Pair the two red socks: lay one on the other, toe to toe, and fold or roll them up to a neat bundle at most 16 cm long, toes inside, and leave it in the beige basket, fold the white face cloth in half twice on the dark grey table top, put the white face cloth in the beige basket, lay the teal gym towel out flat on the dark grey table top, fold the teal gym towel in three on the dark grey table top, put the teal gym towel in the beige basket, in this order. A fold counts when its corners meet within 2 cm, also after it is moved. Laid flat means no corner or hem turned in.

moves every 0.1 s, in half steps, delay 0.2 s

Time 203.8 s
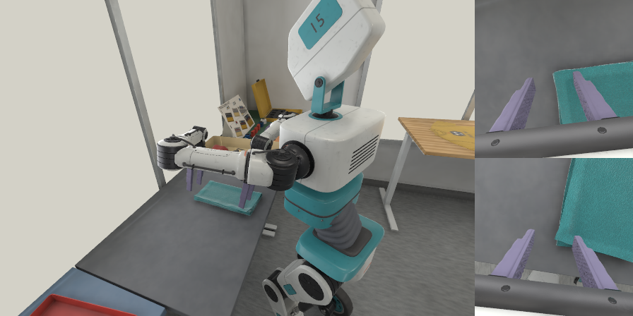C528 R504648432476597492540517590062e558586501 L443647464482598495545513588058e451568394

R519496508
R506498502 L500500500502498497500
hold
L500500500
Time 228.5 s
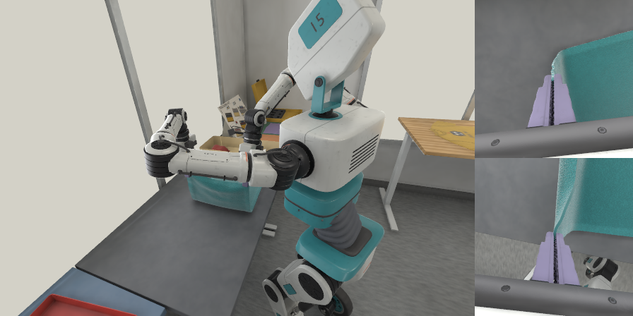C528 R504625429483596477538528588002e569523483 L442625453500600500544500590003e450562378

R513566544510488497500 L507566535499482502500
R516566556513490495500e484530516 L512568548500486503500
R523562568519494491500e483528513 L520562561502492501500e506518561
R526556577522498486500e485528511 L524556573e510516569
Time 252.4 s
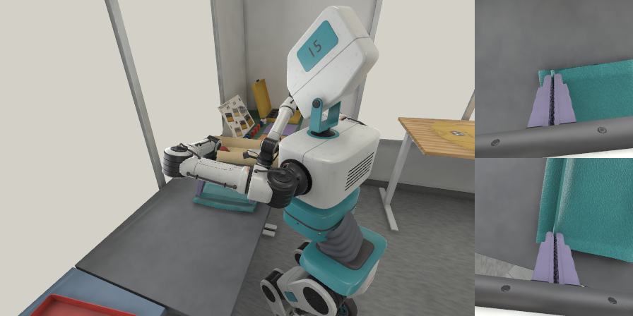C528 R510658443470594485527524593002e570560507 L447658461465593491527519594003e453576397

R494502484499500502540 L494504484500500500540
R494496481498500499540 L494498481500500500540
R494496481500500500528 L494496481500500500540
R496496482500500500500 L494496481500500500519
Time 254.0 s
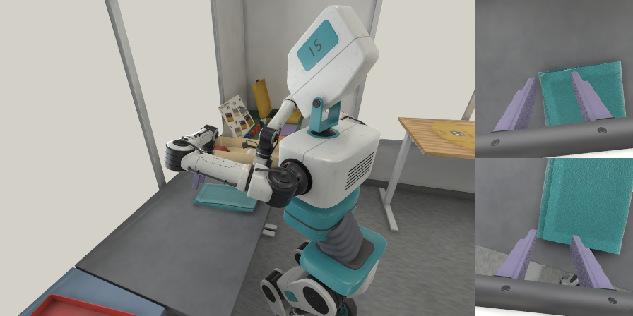C528 R512646448474596486527521594055e576557510 L448646467471595490527518595056e455572399

R533496570514496478500 L512496573511498478500
R524496552509496484500 L508498555509498484500
R512498528506498492500 L503498530504498491500e510502520
Le505494506
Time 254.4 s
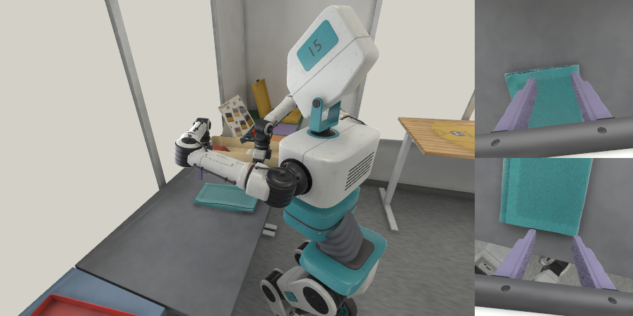C528 R520645465491599495527507596058e581557514 L451645484488599496527507596056e458575411

R500500500
L498500499502500501500
hold
hold
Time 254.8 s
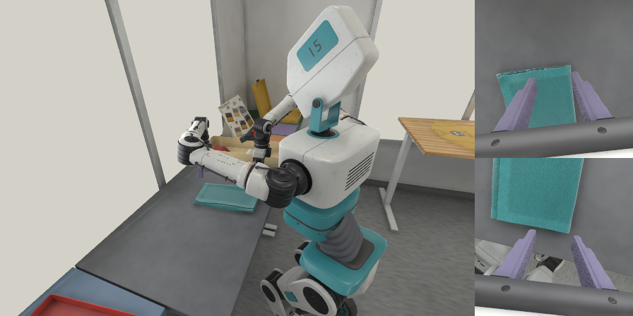C528 R521645467493600496527505596058e582557514 L451645487491600497526505596056e460575414

R495520507498500499500 L506520502497500500503
R492542514497500498500 L512542504494498498500
R490558517492500497500e489534509 L514558508492498497500
R487562518492498497500 L516562509494500498500
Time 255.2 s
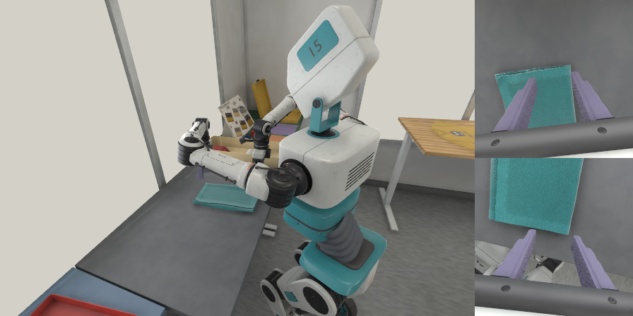C528 R520648468493600496527506596058e582558514 L452648487491600496526506596056e460576414

R492558514494498498500 L515556506494500498500
R496550509496500499500 L509548504
R497538505 L502540501497500500500
R499530502497500500493 L500532500497500500493
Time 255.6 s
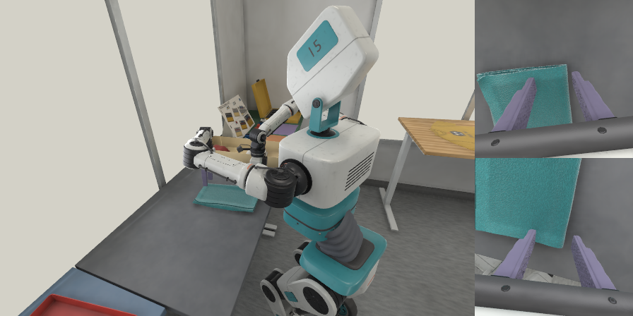C528 R518660471496599491526510596058e579566517 L455660488493599491526511596059e462582420

R498516499 L500516500
R500506497499500502480 L500506497500500500480
R499504494499500502500 L497504493497500500500
R500504493497500500485 L497502490494500501477
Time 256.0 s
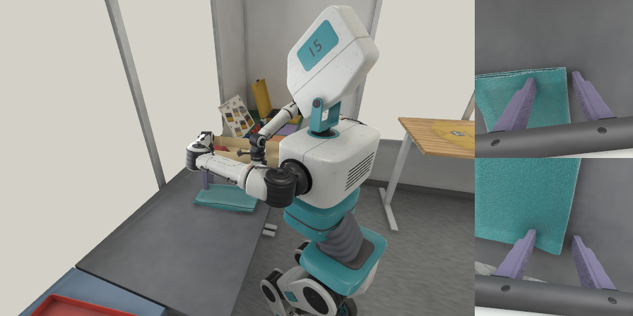C528 R517665471495599488526513596040e579570518 L455665488492599489526512596049e463586421

R498504489494500501500 L498504489493500503500
R498504489492500501490 L497504488492500501490
R498504486488500503490 L497504488489500502490
R498506489486500502491 L497504488485500504491
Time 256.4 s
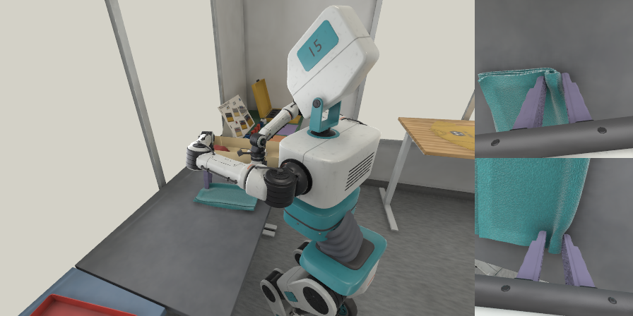C528 R517665469493599485526516595018e579571518 L455665486491598485525517595019e464586422

R498504489483500503491 L497502488482500504491
R498504489479500505494 L495504487479498505494
R500504490477500505494 L495504489477498505494
R500504493477500505494 L496504492475500507495
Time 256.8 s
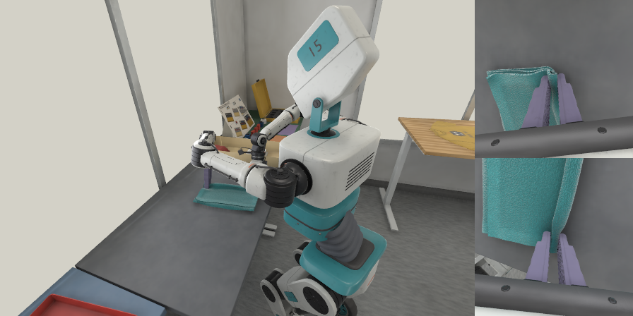C528 R516665467490596474525528593011e583575521 L454664484489596474525528593010e467586427

L499504494484500506495
R502504497494498501500 L498504496495500504495
hold
hold
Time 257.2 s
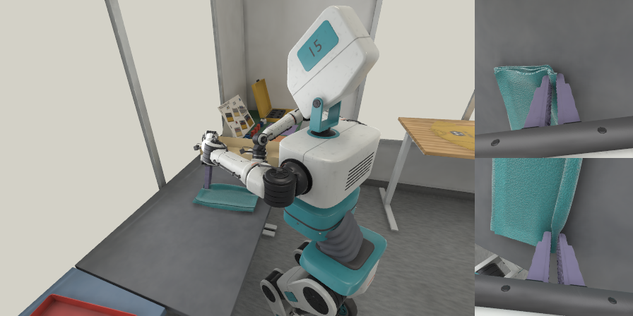C528 R516664466487591462524540588010e589581525 L454664483486591461523541588009e476590436

R500482490505500496500 L496480492504500498500e480476480
R498458482509500494500 L494458484510500497500e457458457
R495440477513500495500 L494440478513500495500e451448445
R492432480513498495500 L494434478512500494500
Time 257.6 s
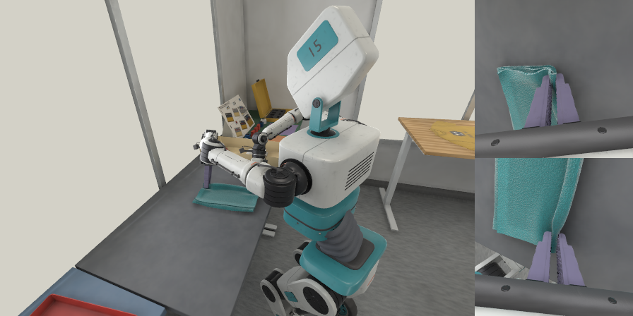C528 R516662465488592463524539589009e588580525 L453661482486592464523539589008e474588434

R492428480513498495500 L492428477512498494500
R491426481515498496500 L489426475513496495500
R490422480515496496500 L487420473516496494500
R487420481515496496500 L485418472516496494500
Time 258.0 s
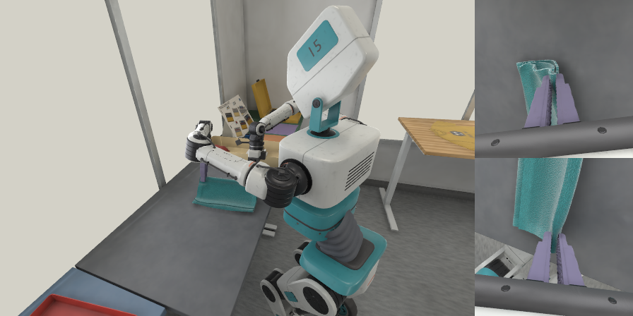C528 R514647461491596473525528593010e583568520 L452647477489596473524528593008e465577422

R480418490517494497500 L479418475516494494500e482462443
R474420501517488500500 L472420477515490496500e488464447
R467424518516482502500 L462424480517484497500e490472456
R460432535515480503500 L456430486516478499500e494478464
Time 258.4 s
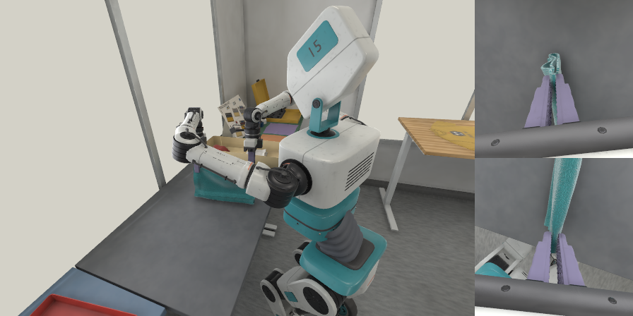C528 R511629458494599485521516596010e577557511 L448629471494599486521515597008e459569408

R455442546513476507500 L450440491514474500500e499482477
R450450556511474508500 L446450496513472502500e502484487
R448460559509472509500 L446460496510472503500
R444470561509472509500 L446470496509472504500
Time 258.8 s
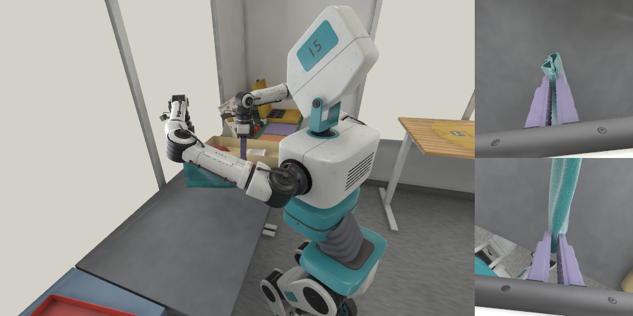C528 R502615466493600494504507600010e574551504 L438614469496600496504504600007e457564400

R443482560506472509500 L451480497507472505500
R444488558502474511500 L454488496504472505500
R454494551502476511500 L460494498502476504500
R463496538501482508500 L468496499500480503500
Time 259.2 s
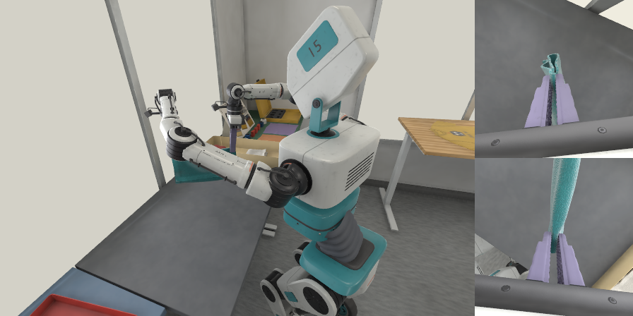C528 R489609479488599496483502598010e570553502 L426608468494600501483498599007e458562400

R478496521502490504500 L484498498
R493498507 L494500498500496503500
hold
L500498500
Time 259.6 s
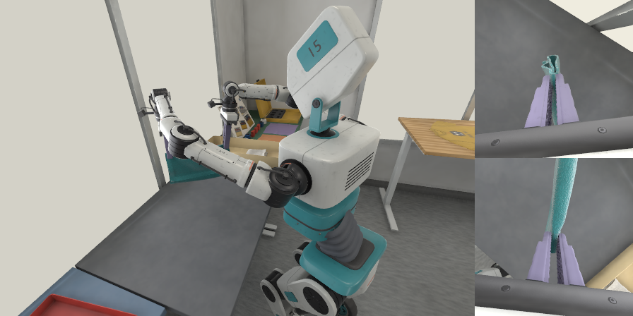C528 R483608486484599495472501596010e567557501 L421608467492600501472497596007e459562403

hold
hold
B500500498
B501500489
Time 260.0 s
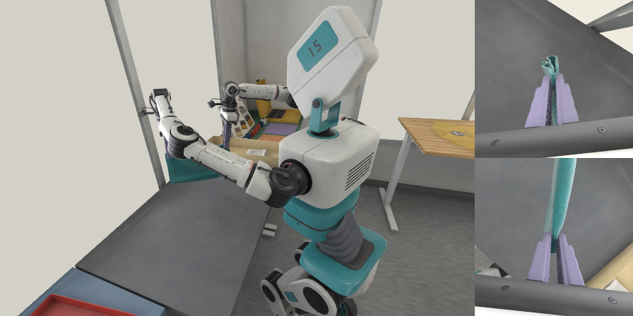C528 R483608486484599495472500596010e567556501 L421608467491600501472496596007e459562402

B502500477
L502500504 B503500464
R503500502 B504500452
R503500502 B505500442
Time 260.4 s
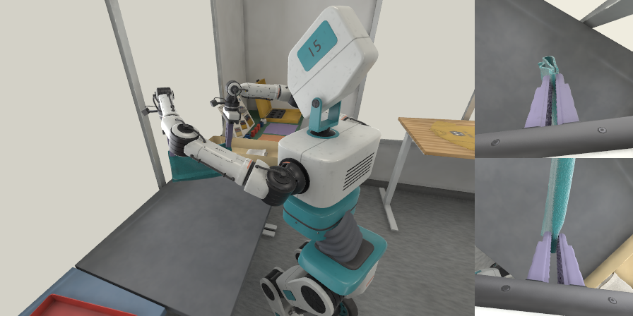C528 R488608492483599496478500598010e572556502 L425608478492600502478496597007e458562411

L501500503 B505499435
L501500503500502500500 B506499429
R502500501 B506500426
B506500425
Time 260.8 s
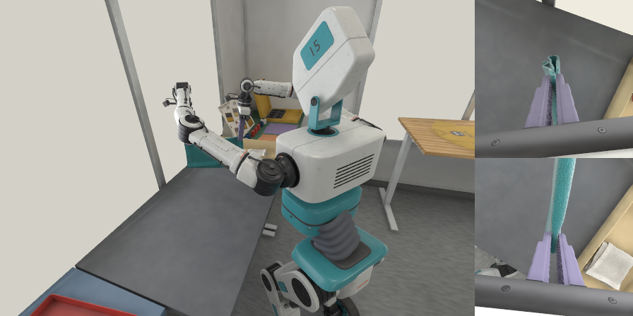C528 R502608509483598499495500600010e585556504 L438608505492600503494496600007e460562429

B506500426
B506499430
B505499436
B505500444
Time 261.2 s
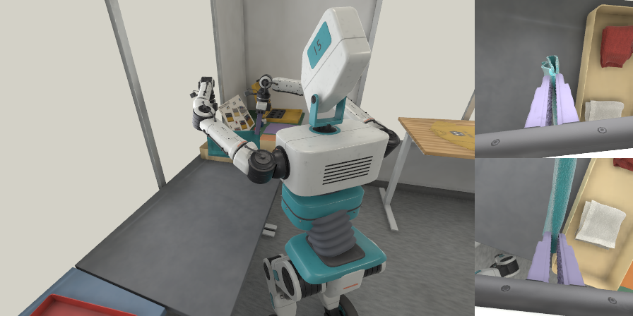C528 R526608526483598503517500598010e606557503 L462608537493600505517497598007e467562459

B504500454
L498500498 B503500466
R498500498 B502500478
L498498498 B501500490
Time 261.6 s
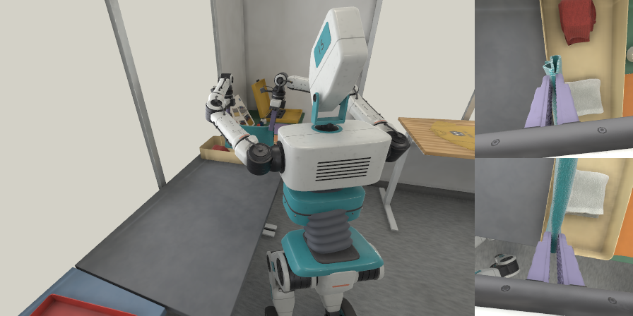C528 R545608535483598505533500594010e621557499 L484608556494600506533497594007e476562480

R496500500 L496500498
L496500498
hold
hold
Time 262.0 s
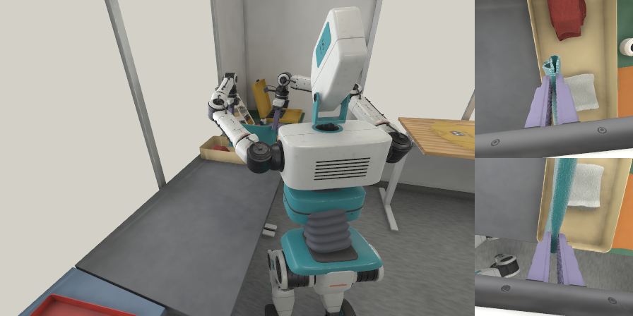C528 R548608536484599506536500593010e624557498 L488608559494600506536496593007e479562484

R500500500
hold
hold
hold
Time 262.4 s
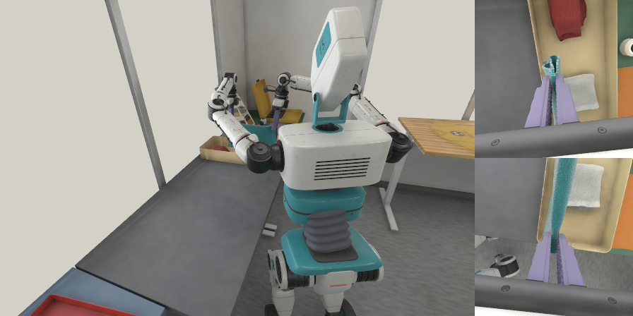C528 R548608536484599506536500593010e624557498 L487608559494600506536496593007e478562484

hold
hold
hold
hold
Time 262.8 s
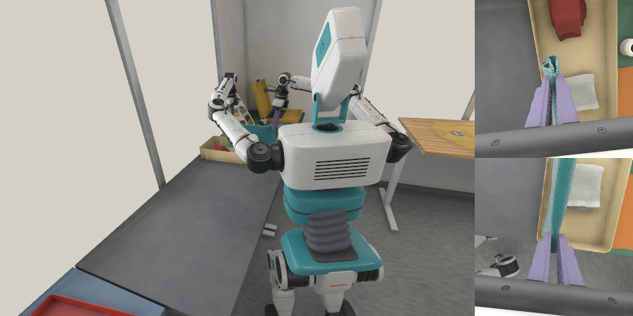C528 R548608536484599506536500593010e624557498 L487608559494600506536496593007e478562484

hold
hold
hold
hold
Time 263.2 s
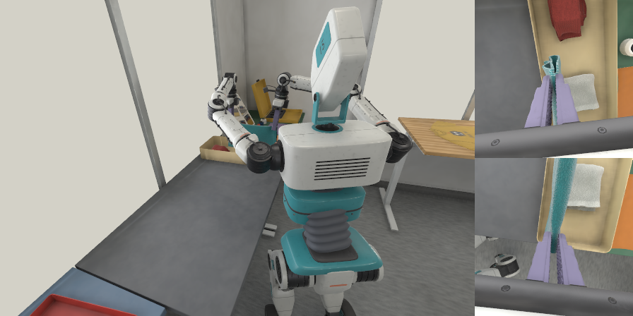C528 R548608536484599506536500593010e624557498 L487608559494600506536496593007e478562484

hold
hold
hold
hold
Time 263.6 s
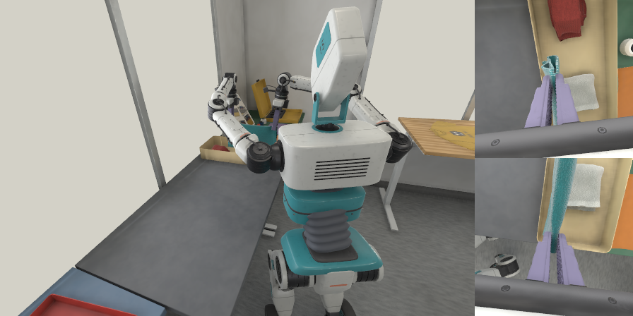C528 R548608536484599506536500593010e624557498 L487608559494600506536496593007e478562484

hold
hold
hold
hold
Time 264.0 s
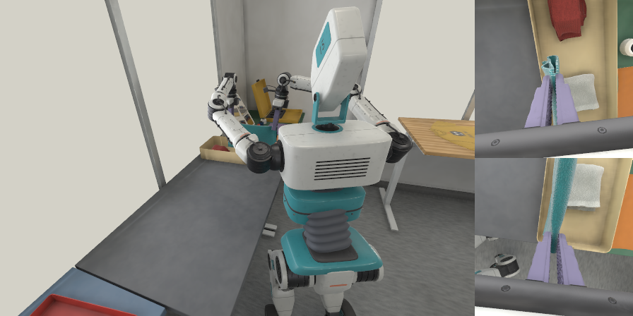C528 R548608536484599506536500593010e624557498 L487608559494600506536496593007e478562484

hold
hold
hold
R500528500500500496500 L498528500500500496500
R498556500500500494500 L498558500500500492500
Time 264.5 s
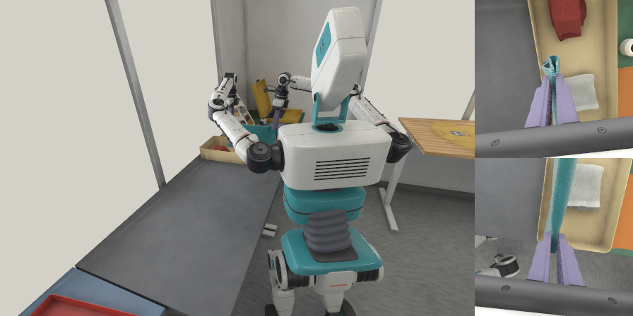C528 R548608536484599506536500593010e624557498 L487608559494600506536496593007e478562484

R496572500498498494500 L496576500496500492500
R498574498496498494500 L498576498494502494500
R500572496494500496500 L500572498494502496500
R500568498494500498500 L498568500494500498500
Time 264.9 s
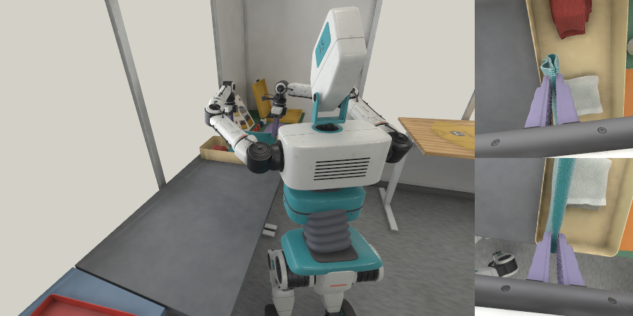C528 R548620536488599504535500594010e623561499 L487620559499600504535497594007e474567483

R502562510 L502562510e508522512
R509556524502500500500 L511556524502500500500
R515552538508500500500 L515552538508502500500
R517550546512500498500 L517550546512502498500
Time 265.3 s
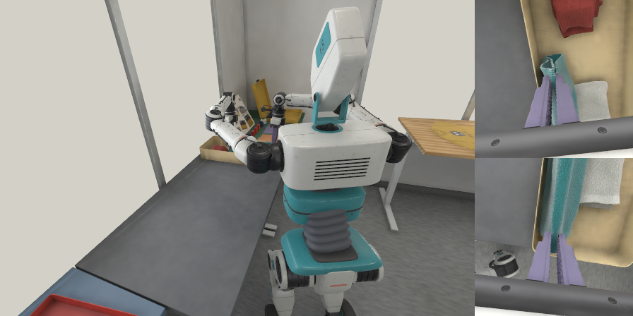C528 R548635537489599501535503594010e622568502 L487635560500600501535499594007e474574485

R519550550514502498500 L517550550516500498500
R519548550512502498500 L519548550518500500500
R519546552510500498500 L519546552520500501500
R519544554508500498500 L519544554522500503500
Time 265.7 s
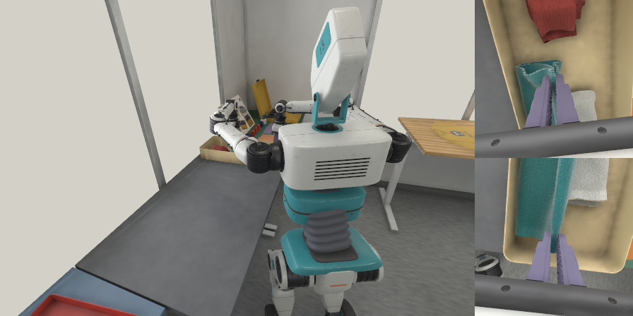C528 R552646547490599509535495593010e623574504 L491646570501599510535490593007e478580489

R519542552508500498500 L519542554522500503500
R517540548510500498500 L519538550520500501500e512520510
R515536542512500498500 L515534542516500498500e512514508
R511528534510502498500 L511528532512502496500e510514508
